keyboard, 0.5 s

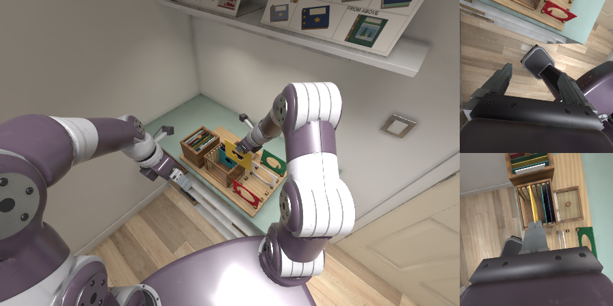R 41 601 518, -39 85 35, 66 0 75, 1. L -169 499 303, 26 96 5, 80 -19 -56, 94. Base. Camera 1710, 0 77 63, 100 0 0

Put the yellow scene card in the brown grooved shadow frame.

R> a53 f13 w57 k1 l1 x1
